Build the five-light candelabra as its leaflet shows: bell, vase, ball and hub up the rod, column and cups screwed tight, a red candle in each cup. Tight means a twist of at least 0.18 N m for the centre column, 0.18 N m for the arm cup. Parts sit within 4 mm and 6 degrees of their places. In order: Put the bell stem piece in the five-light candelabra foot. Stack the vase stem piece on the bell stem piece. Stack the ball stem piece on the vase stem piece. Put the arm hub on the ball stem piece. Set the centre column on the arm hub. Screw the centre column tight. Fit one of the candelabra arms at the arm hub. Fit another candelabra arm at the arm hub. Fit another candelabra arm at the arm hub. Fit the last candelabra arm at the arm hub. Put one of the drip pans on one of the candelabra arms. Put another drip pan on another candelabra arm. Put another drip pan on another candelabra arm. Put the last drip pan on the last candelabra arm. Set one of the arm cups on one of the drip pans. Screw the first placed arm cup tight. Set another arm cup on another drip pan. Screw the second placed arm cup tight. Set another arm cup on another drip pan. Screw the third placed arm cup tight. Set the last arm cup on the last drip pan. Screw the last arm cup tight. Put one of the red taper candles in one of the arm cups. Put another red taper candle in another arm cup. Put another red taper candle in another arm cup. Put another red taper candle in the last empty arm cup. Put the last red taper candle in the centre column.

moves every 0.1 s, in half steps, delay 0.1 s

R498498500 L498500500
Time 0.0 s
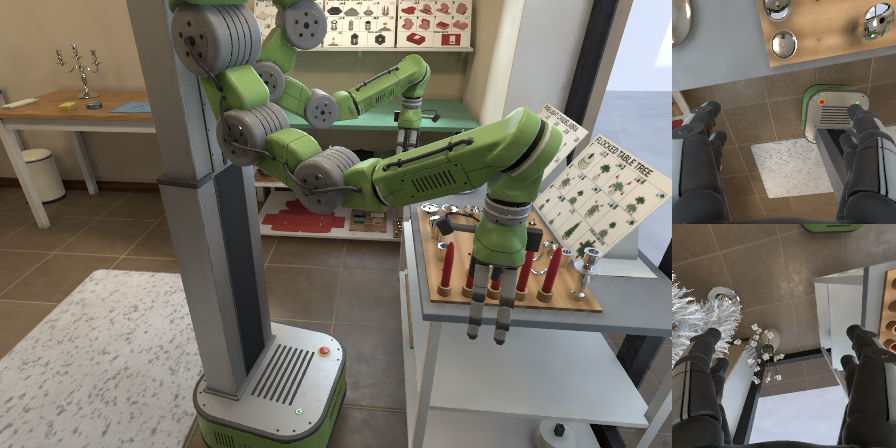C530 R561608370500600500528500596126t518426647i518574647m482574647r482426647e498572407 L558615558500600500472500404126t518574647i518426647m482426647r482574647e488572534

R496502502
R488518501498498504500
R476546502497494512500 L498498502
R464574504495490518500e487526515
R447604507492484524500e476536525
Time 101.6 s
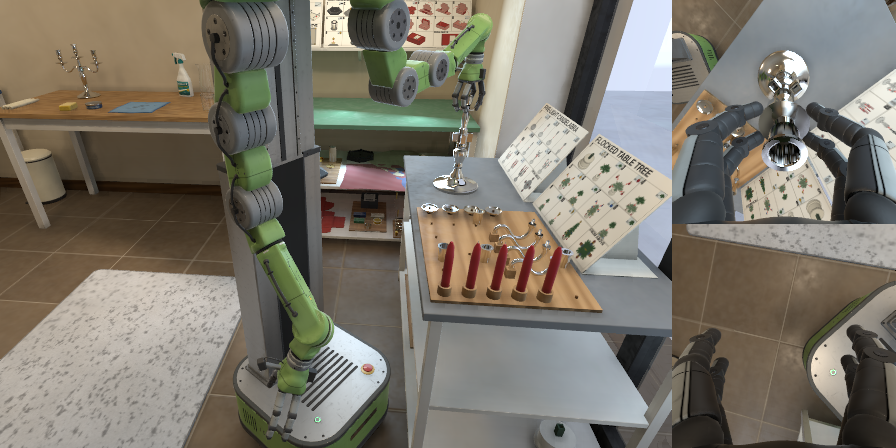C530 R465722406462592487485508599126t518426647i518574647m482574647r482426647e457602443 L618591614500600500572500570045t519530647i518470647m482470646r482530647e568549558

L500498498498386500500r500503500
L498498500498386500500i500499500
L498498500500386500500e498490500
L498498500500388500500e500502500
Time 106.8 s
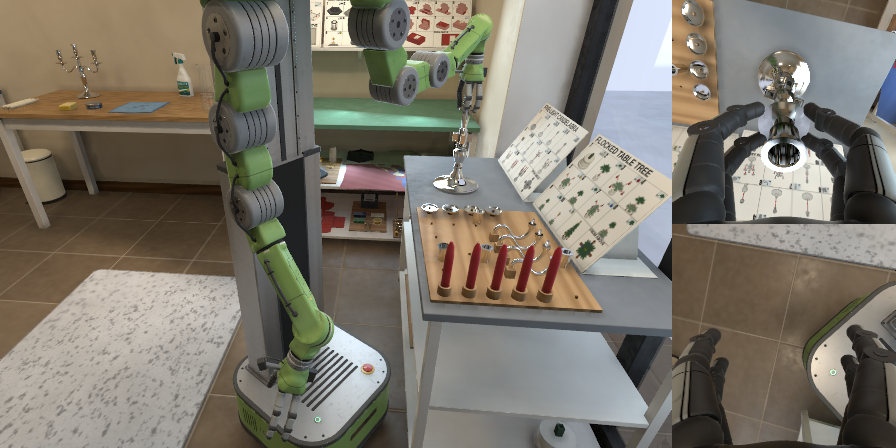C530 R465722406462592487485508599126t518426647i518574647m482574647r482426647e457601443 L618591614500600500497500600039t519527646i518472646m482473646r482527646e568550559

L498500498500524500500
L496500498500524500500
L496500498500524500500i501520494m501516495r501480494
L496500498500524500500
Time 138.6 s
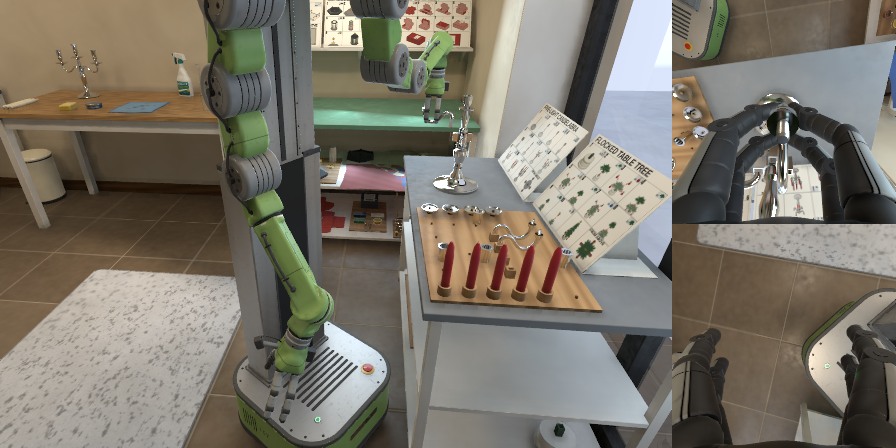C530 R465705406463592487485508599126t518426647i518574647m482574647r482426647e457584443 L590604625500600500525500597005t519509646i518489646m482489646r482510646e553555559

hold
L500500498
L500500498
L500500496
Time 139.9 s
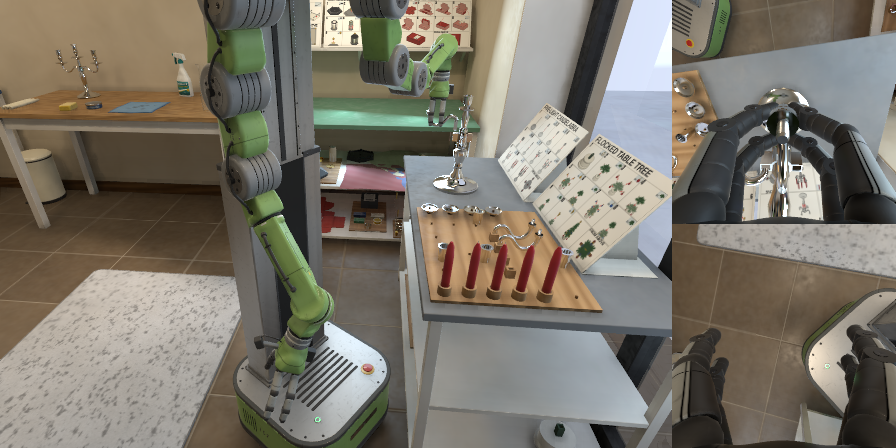C530 R465705406462592487485508599126t518426647i518574647m482574647r482426647e457584443 L593607621500600499525501597005t519509646i518489646m482489646r482510646e553556557

hold
hold
L498498498
hold
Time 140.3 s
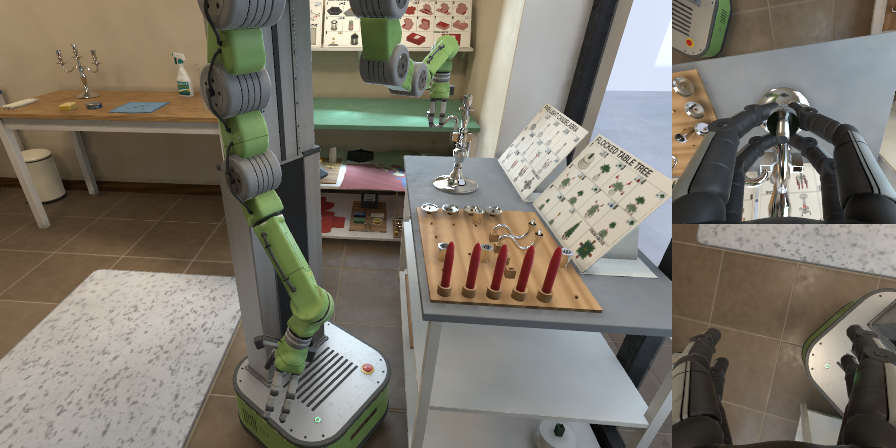C530 R465705406462592487485508599126t518426647i518574647m482574647r482426647e457584443 L594607620500600499525501597005t519509646i518489646m482489646r482510646e553556557

hold
L496496498
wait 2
Lt499477487r501465478
hold
L500500498
L500502498
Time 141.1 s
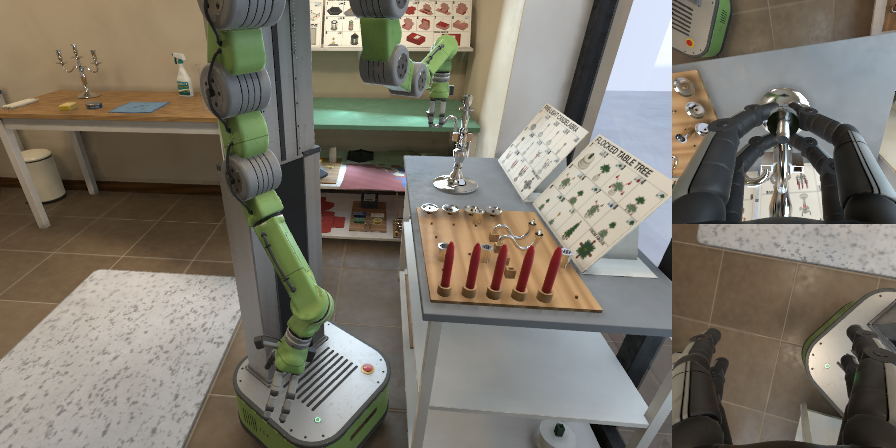C530 R465705406462592487485508599126t518426647i518574647m482574647r482426647e457584443 L593607620500600499525501597005t519509646i518489646m482489646r482510646e553556556

L500504498
L500508498
L500510498
L500512498
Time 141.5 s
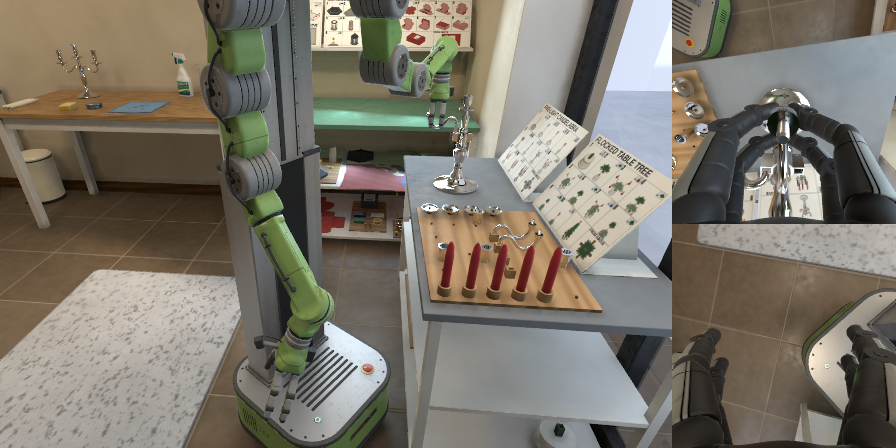C530 R465705406462592487485508599126t518426647i518574647m482574647r482426647e457584443 L594608620500600499525501597005t519509646i518489646m482489646r482510646e553557556

L500508498
hold
hold
hold
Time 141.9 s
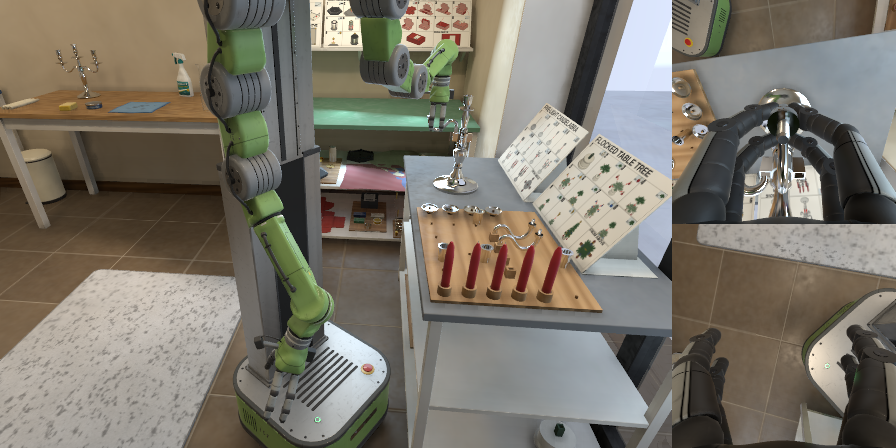C530 R465705406462592487485508599126t518426647i518574647m482574647r482426647e457584443 L594610620500600499525501597005t519509646i518489646m482489646r482510646e553558556

L498510498
L498520498
L498520498
L500512500
L500506500
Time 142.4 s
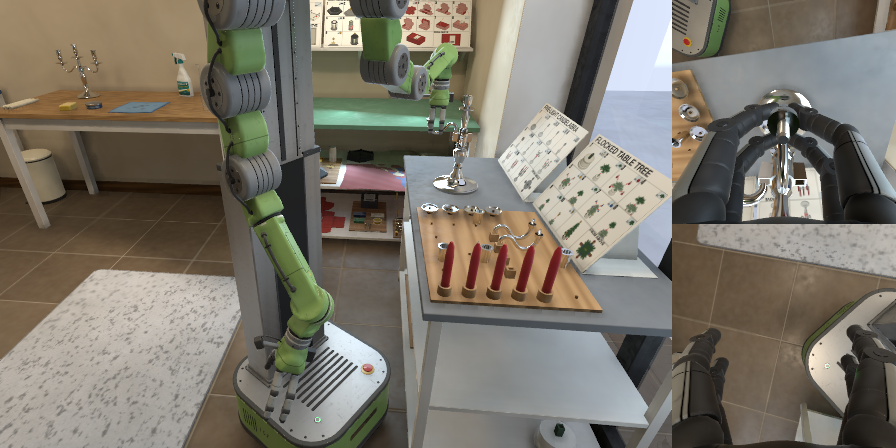C530 R465705406462592487485508599126t518426647i518574647m482574647r482426647e457584443 L594614620500600498525501597005t519509646i518489646m482489646r482510646e553559556

hold
L498498498
hold
hold
L498500498
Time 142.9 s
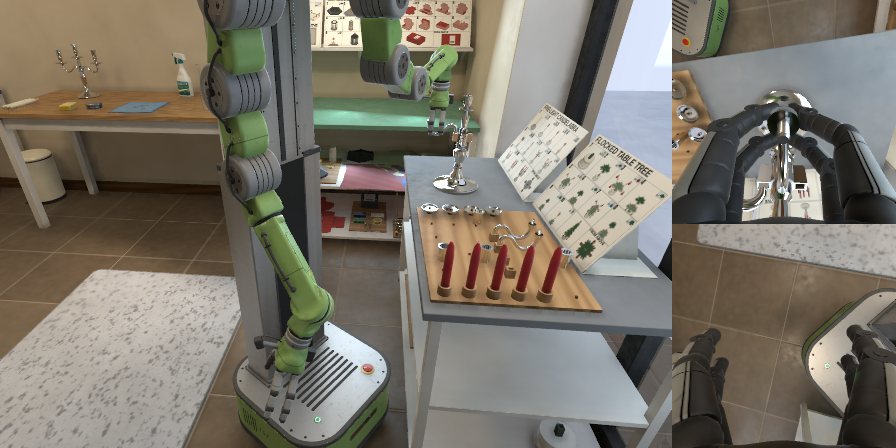C530 R465705406462592487485508599126t518426647i518574647m482574647r482426647e457584443 L594615620500600499525501597005t519509646i518489646m482489646r482510646e553559556

hold
L498500498
Lt500482491i500527485m500528484r500472485
Lt500494497i500510496m500510496r500490496
Lt500501500i500499500m500499500r500501500
Lt500501500i500499500m500499500r500501500
Lt500501500i500499500m500499500r500501500
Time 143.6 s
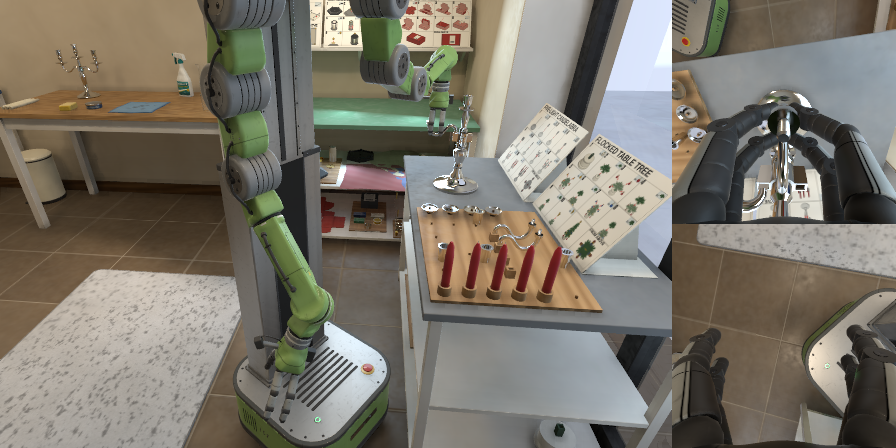C530 R465705406462592487485508599126t518426647i518574647m482574647r482426647e457584443 L594615620500600499525501597007t519511646i518488646m482488646r482511647e553559556

Lt500502500i500499500m500499500r500502500
Lt500506500i500495500m500495500r500506500
Lt500508499i500493499m500492499r500509499
Lt500506500i500495500m500494500r500506500
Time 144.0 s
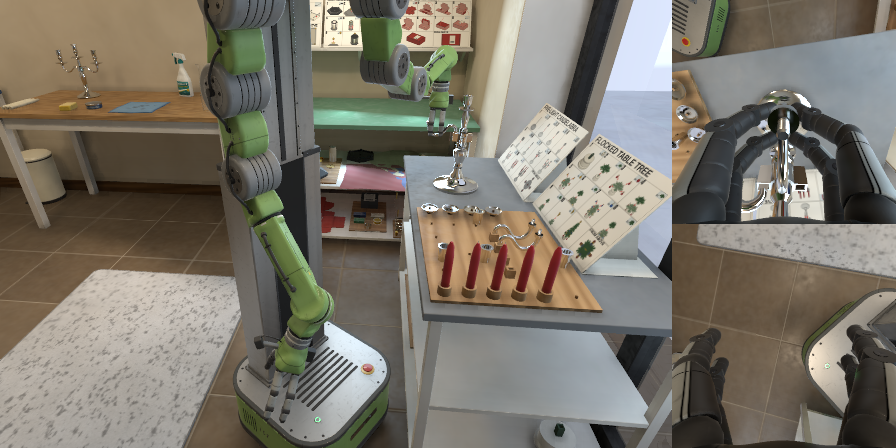C530 R465705406462592487485508599126t518426647i518574647m482574647r482426647e457584443 L594615620500600499525501597013t519514647i518485647m482485647r482514647e553559556

Lm500497500r500503500
hold
hold
L500474500
L500450500
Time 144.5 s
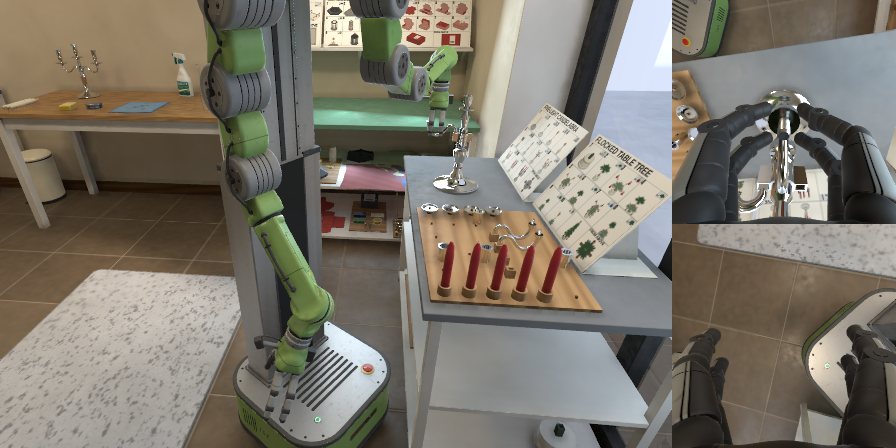C530 R465705406462592487485508599126t518426647i518574647m482574647r482426647e457584443 L594615620500600499525501597024t519520647i518480647m482480646r482520647e553559556

L498434498
L498434494500498500500t500502500i500498500m500498500r500502500
L505428484500484500500
L512426469498468500500
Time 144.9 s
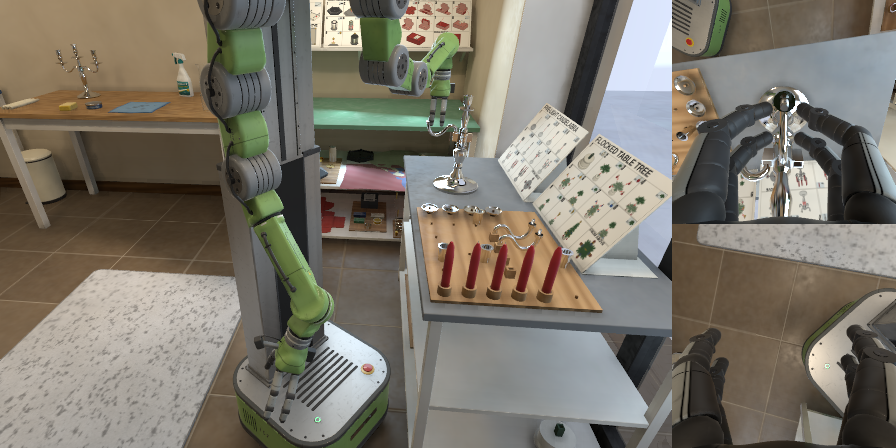C530 R465705406462592487485508599126t518426647i518574647m482574647r482426647e457584443 L594603620501600499525501597024t519520647i518480647m482480646r482520647e554555556

L522430443498450500500
L529440420498438502500
L534458402498432502500
L539476396498430500500
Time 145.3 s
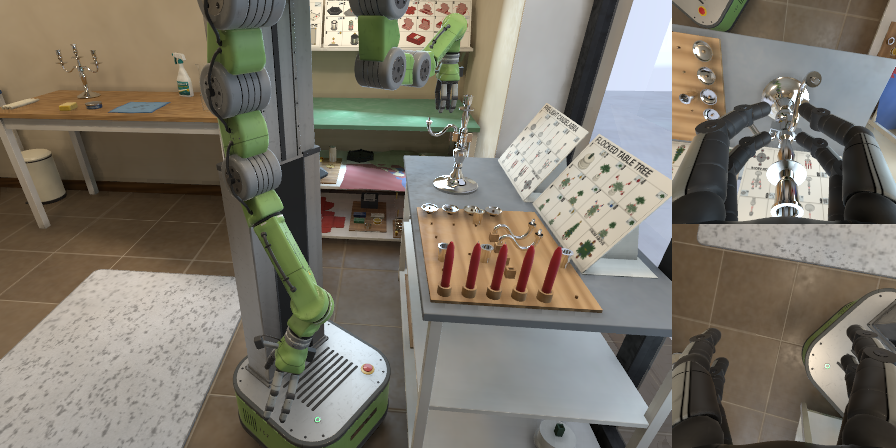C530 R465705406462592487485508599126t518426647i518574647m482574647r482426647e457584443 L598589610501600500493500600028t519522647i518478647m482478647r482522647e554548550

L539496394498430500500
L539512396498430500500
L537524396496430500500e489502447
L537530396496430500500e491514453
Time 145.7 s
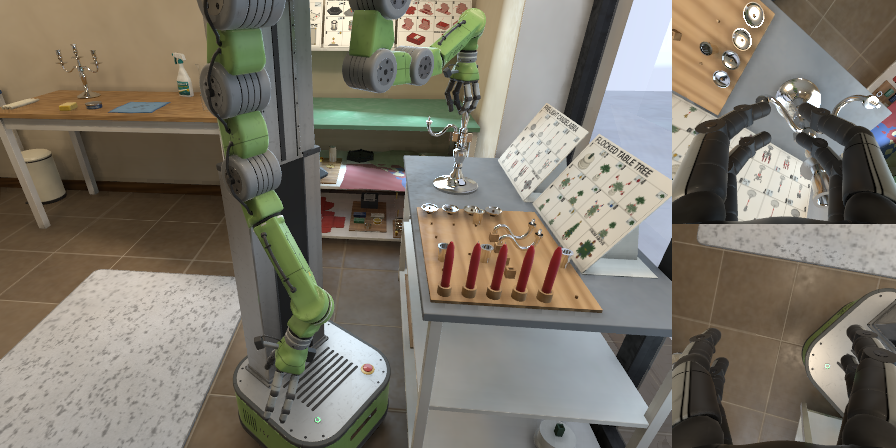C530 R465705406462592487485508599126t518426647i518574647m482574647r482426647e457584443 L606587588501600501446500584028t519522647i518478647m482478647r482522647e552545537

L535536398498430500500e491520457
Re498500502 L533542398498430500500e491526459
Re500498500 L530544402498432500500e492526465
L530546402498430500500e492518467
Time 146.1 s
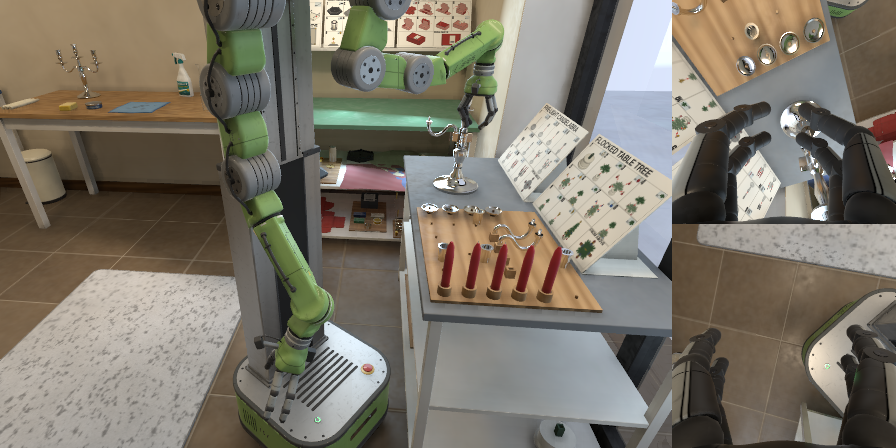C530 R465705406462592487485508599126t518426647i518574647m482574647r482426647e457584443 L614594567501600501412500547028t519522647i518478647m482478647r482522647e550549527

L528548404498430500500e492510469
L528550404498430500500e494508474
L528550406498432498500
L526552405498432498500
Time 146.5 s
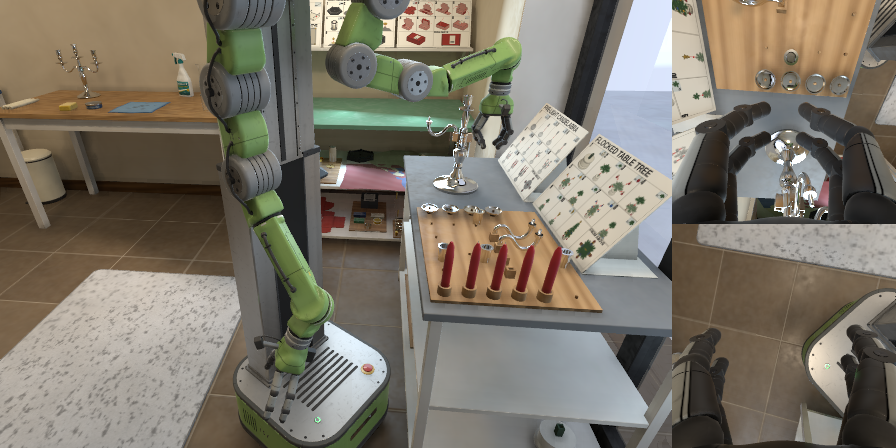C530 R465705406462592487485508599126t518426647i518574647m482574647r482426647e457584443 L620605547500600501400500499028t519522647i518478647m482478647r482522647e548552521

L524554405498432498500
L524552407498430498500
L524552407498430498500
L524554407498432500500
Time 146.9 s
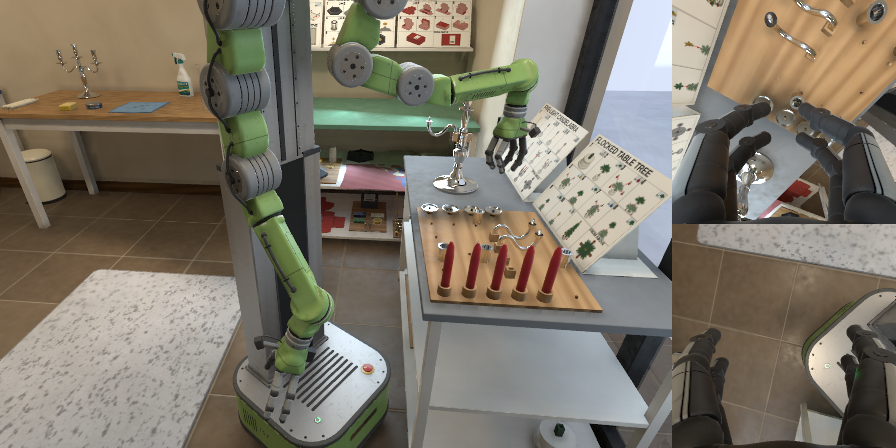C530 R465705406462592487485508599126t518426647i518574647m482574647r482426647e457584443 L626616528500600501413500451028t519522647i518478647m482478647r482522647e550553516

L526554405498432498500
L524554407498432498500
L524554407498430498500
L524554409498432498500
